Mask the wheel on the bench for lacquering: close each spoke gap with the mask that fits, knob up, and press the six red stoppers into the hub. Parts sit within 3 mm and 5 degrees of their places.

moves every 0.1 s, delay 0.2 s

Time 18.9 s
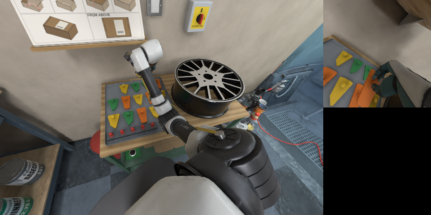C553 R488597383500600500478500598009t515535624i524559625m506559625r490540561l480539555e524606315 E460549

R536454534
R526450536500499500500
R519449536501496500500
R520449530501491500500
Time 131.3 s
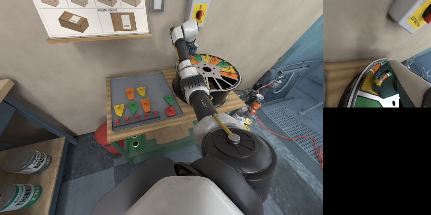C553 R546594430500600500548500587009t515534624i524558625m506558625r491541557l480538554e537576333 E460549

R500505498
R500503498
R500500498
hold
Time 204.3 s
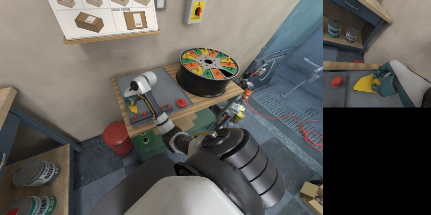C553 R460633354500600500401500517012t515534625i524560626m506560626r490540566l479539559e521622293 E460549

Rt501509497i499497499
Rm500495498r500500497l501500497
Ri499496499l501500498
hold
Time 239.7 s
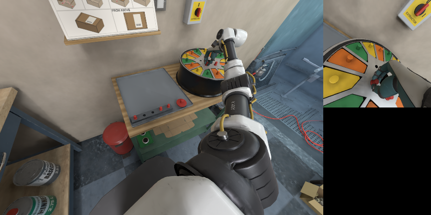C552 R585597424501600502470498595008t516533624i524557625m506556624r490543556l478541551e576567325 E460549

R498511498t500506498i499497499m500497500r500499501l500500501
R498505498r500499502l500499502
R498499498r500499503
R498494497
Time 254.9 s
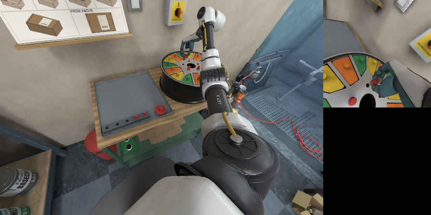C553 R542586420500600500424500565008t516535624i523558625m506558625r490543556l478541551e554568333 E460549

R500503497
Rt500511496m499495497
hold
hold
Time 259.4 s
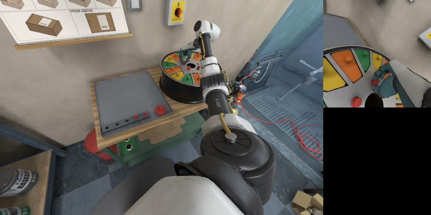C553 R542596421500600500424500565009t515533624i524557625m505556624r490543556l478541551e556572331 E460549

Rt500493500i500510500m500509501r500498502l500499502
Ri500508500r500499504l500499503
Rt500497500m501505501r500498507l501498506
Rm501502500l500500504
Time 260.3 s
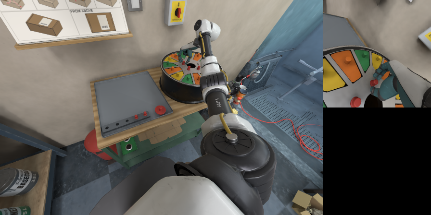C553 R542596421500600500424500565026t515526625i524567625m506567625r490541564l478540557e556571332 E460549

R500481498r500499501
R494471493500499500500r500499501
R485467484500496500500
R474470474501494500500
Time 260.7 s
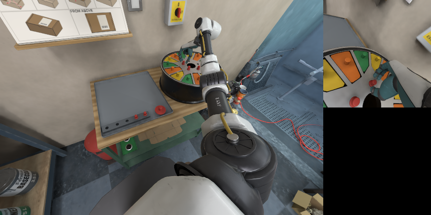C553 R542593421500600500424500565026t515526625i524567625m506567625r490541566l479540559e555569332 E460549

R465477465501492500500
R459486458500492500500
R456492454499492500500
R454499451499493501500
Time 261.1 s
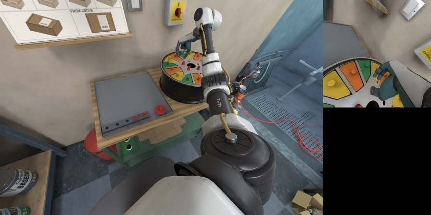C553 R531581411500600501419500558026t515526625i524567625m506567625r490540566l479540559e560573329 E460549

R454504450499494501500
R455510448499496501500
R456514448499497501500
R458519447
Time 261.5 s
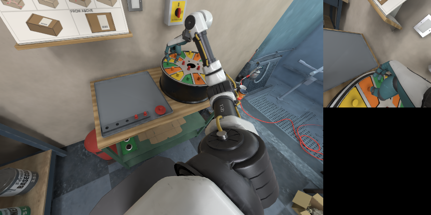C553 R514582393501600501414500551026t515526625i524567625m506567625r490540566l479540559e568579324 E460549

R460523446499500501500
R463528447500502500500
R466532447500503500500
R470534450500504500500
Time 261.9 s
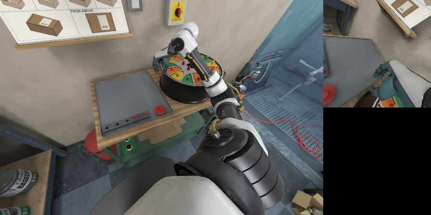C553 R500589376500600500413500549026t515526625i524567625m506567625r490540566l479540559e572584320 E460549

R474535453499505501500
R478536456499506501500
R482536460500506500500
R486534463500506499500
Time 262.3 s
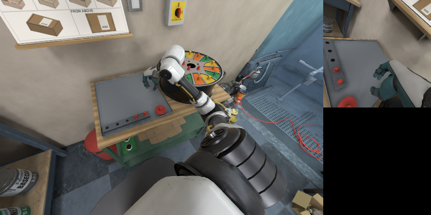C553 R488604354499600500416499555026t515526625i524567625m506567625r490540566l479540559e559609307 E460549

R489532468500506499500
R492529473500506499500
R495523479500504499500
R497515485500503499500
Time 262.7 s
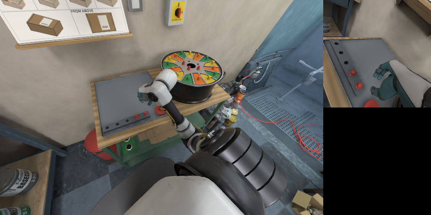C553 R483618341499600500421499562026t515526625i524567625m506567625r490540566l479540559e538627284 E460549

R499507493
hold
hold
hold
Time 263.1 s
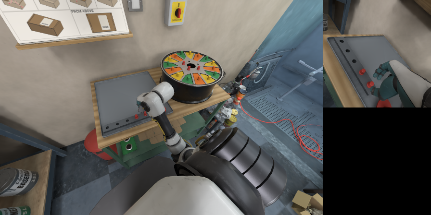C553 R482624336500600500424500565026t515526625i524567625m506567625r490540566l479540559e532630275 E460549

hold
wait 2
R499499500
hold
hold
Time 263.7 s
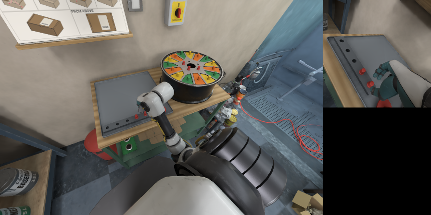C553 R482624337500600500424500565026t515526625i524567625m506567625r490540566l479540559e532630275 E460549

R499498499
hold
R499499498t500504500i500497500m500496500
R500505498t500506500i500495500m500495500
R500514497i500495500m500495500
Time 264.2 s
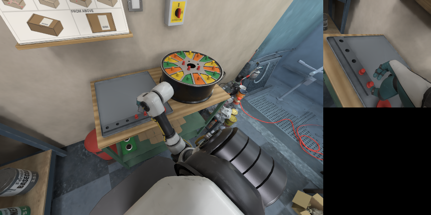C553 R482624337500600500424500565026t515526625i524567625m506567625r490540566l479540559e532630275 E460549

R500518498t500505500i500495500m500495500
R500517498t500505500i500495500m500495500
R500511499t500505500i500495500m500495500
Rt499500500i500495500m500499500
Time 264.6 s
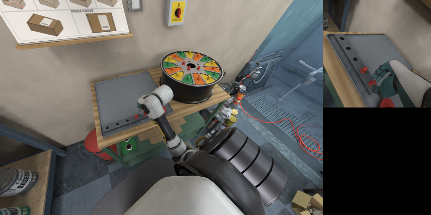C553 R482629336500600500424500565013t515533625i524561625m506561626r490540566l479540559e535631271 E460549

R499501499t500503499i499498499m500498499
Rt501509497i499497499m500496498r500500498l500500499
Rt502515495i498496498m500494497r500500497l500500497
Ri499495498r500500497
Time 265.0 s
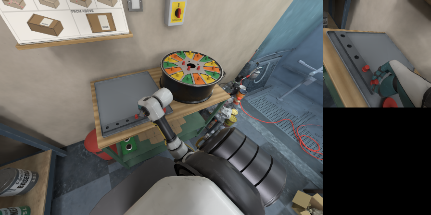C553 R482631337500600500424500565010t515533625i524557626m506559626r490540566l479540559e535631270 E460549

Ri499494498r500500497l501500497
Rt501513496r500500497
Rr500500497l501501498
Rr500500497l500500498
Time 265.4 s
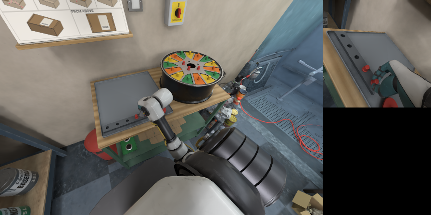C553 R482632337500600500424500565008t516535624i524558625m507558625r490540562l479540556e535631270 E460549

R500498499
R500494499r500501497l500500498
R500485499
R499473502
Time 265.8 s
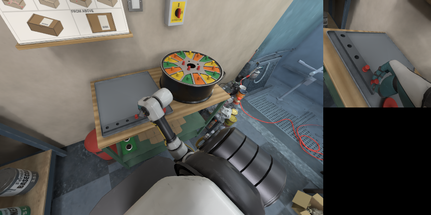C553 R482631336500600500424500565008t516535624i524558625m507558625r491540559l479540554e535631270 E460549

R501461508r499501499l500501499
R504454518
R508452529
R513452537500502500500r500501499l500501499
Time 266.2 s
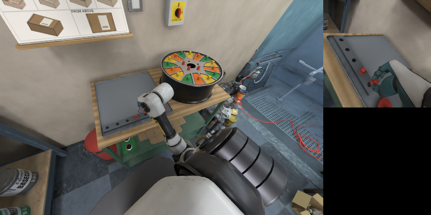C553 R482623338500600500424500565008t516535624i524558625m507558625r490541557l479540552e534629277 E460549

R517453541500503501500
R520454542500504501500
R523455544500504500500
R526457545500505500500
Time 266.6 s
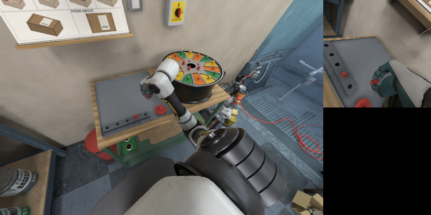C553 R487605351500600500425500566008t516535624i524558625m507558625r490542556l478542551e549615304 E460549

R531460547501506501500
R535463548501507501500
R539466548501507500500
R542470547500507500500
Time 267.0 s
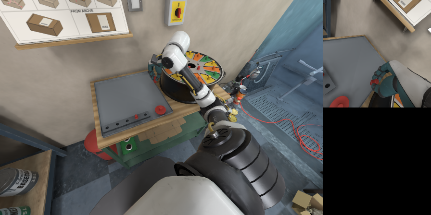C553 R497589369500600500429501571008t516535624i524558625m507558625r490542556l478542551e566592318 E460549

R545476545500508500500
R548481545501508500500
R551486543501508500500
R554490541501508500500
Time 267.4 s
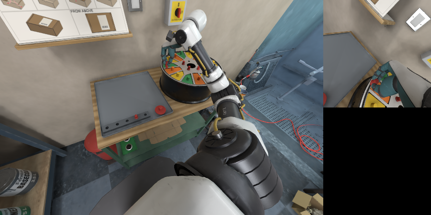C553 R513578388500600499437501577008t516535624i524558625m507558625r490542556l478542551e572578323 E460549

R556496539501508500500
R556501536501508499500
R556507534501508499500
R555512531501507499500
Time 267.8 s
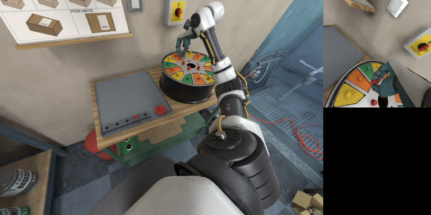C553 R537574407499600500446500584008t516535624i524558625m507558625r490542556l478542551e572571325 E460549

R554516529501506499500
R550519524501506499500
R541520519500505499500
R529521512500503499500
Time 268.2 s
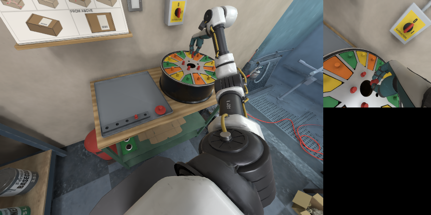C553 R558580419499600500454500589008t516535624i524558625m507558625r490542556l478542551e568567328 E460549

R514521505
R504518500
R500511498
hold
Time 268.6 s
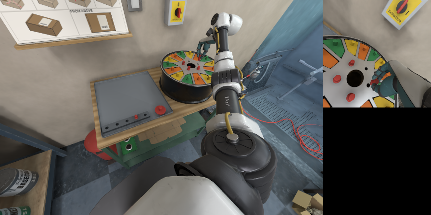C553 R569588424499600499458500591008t516535624i524558625m507558625r490542556l478542551e566566329 E460549

hold
hold
hold
R499498497
R499498496
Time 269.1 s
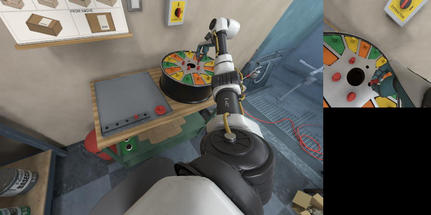C553 R569590424500600500458500591008t516535624i524558625m507558625r490542556l478542551e566567329 E460549

R499498495
hold
hold
hold
R501499498
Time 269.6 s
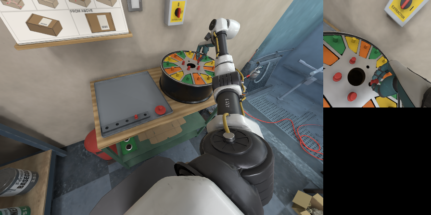C553 R569590424500600500458500591008t516535624i524558625m507558625r490542556l478542551e567567328 E460549

R501501498
R501503498
R500503497
R500504497
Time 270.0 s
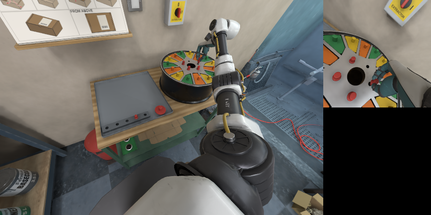C553 R569591424500600500458500591008t516535624i524558625m507558625r490542556l478542551e567567328 E460549

R500505497
R500506497
R499504497
R499502497
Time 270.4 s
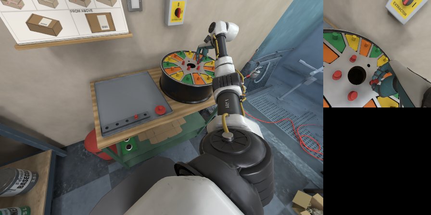C553 R569594424500600500458500591008t516535624i524558625m507558625r490542556l478542551e567568328 E460549

hold
hold
Rt501512496i498493497m499495498r500501500
hold
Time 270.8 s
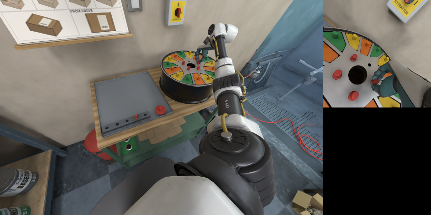C553 R569595424500600500458500591008t516535624i524558625m507558625r490542556l478542551e568569327 E460549

R500501497
R500506497
R500510497
R500511498
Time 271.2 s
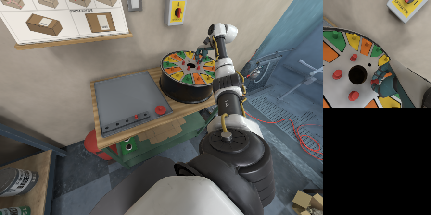C553 R569596424500600500458500591008t516535624i524558625m506558625r490543556l478542551e568569327 E460549

R500515498
R500518498499500500500
R500519498i499495498m500495498
hold
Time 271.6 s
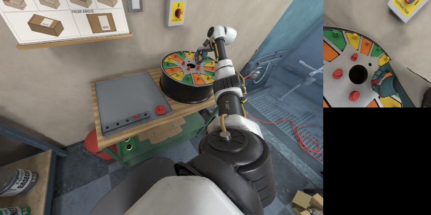C552 R569597425500600502458498591007t516535624i524557625m506558624r490543556l478542551e569570328 E460549

R500514498
R500507498
R500501498
R500495498
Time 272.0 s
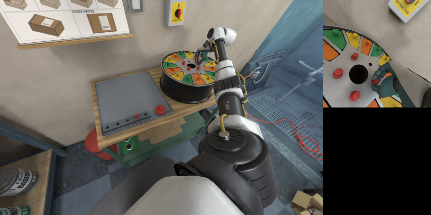C552 R570597426500600502458498591008t516535624i524557624m506558622r490543556l478542551e570570328 E460549

R500493498
hold
hold
hold
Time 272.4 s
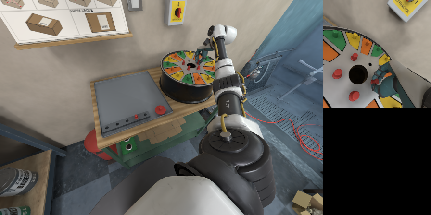C553 R569596424500600500458500591008t516535624i524558625m506557624r490543556l478542551e569569327 E460549

R499497497
hold
hold
hold
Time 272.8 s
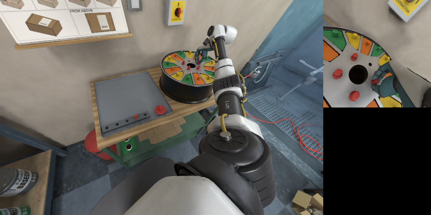C553 R569597424500600500458500591008t516535624i524558625m506557624r490543556l478542551e569570327 E460549

R499498497
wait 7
Rt500511497i499496499
R500496497t500504499i500498500m500498500
R500494497t500499500i500501500m500501500
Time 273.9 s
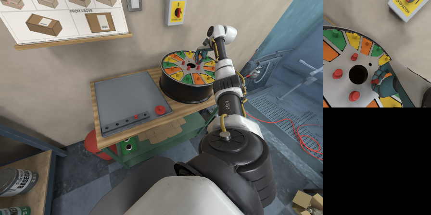C553 R569597424500600500458500591008t516535624i524558625m505557624r490543556l478542551e569570327 E460549

Rt500497500i500503500m500503500
R501495497t500496500i500505500m500505500
R501497497t500493499i500508500m500508500r500498503l500500502
Rt499495500m500507501r500498506l501498505
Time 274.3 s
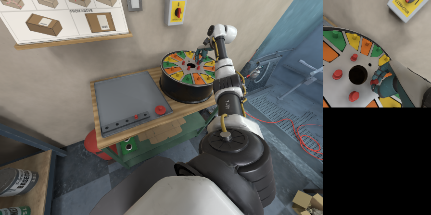C553 R569596424500600500458500591012t516532625i524559625m505558624r490543556l478542551e569569327 E460549

Rm501504501r500500505l500499503
Rm501502501r500500503l501498505
Rr500500502
R499496497r500500502l500499504
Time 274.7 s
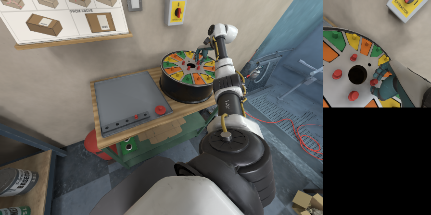C553 R569595424500600500458500591026t515526625i524567625m506566625r490541561l478541555e568569327 E460549

R499488497r500500502l500500502
R498478497r500500502
R489469493500498500500
R477466488500496500500r500499501
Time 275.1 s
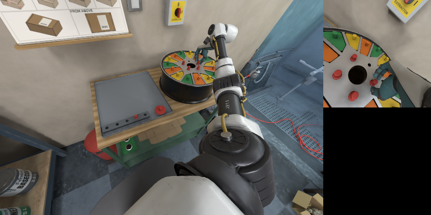C553 R569594424500600500458500591026t515526625i524567625m506567625r490541564l478539559e568569327 E460549

R461469481500492500500r500499501
R451476475500490500500
R444484470500488500500r500500501
R442489466500487500500
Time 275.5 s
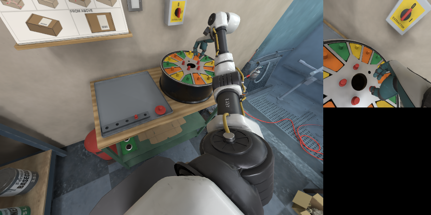C553 R558582420500600500451500587026t515526625i524567625m506567625r490540565l479539559e568569327 E460549

R442494463500486501500
R443498461500486501500
R443503459499486501500
R444507458499487501500
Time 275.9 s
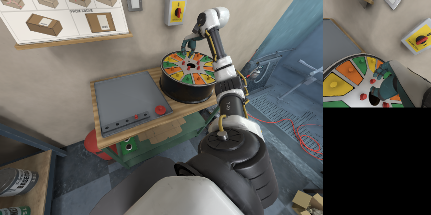C553 R537578407501600501437500578026t515526625i524567625m506567625r490540566l479539559e574572324 E460549

R446511456499487501500
R448514454500487501500
R451517453499487501500
R453520452499487500500
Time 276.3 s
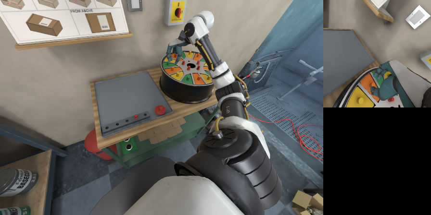C553 R518581393500600501426500567026t515526625i524567625m506567625r490540566l479539559e574576322 E460549

R455523452499488500500
R456527450500488500500
R460528450500489501500
R462530449500489501500
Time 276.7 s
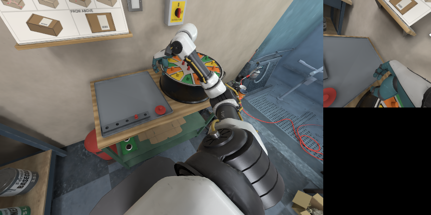C553 R497591373500600500414500552026t515526625i524567625m506567625r490540566l479539559e568590319 E460549

R465532451500490500500
R467534452500491500500
R470535453500492500500
R473534454500492500500
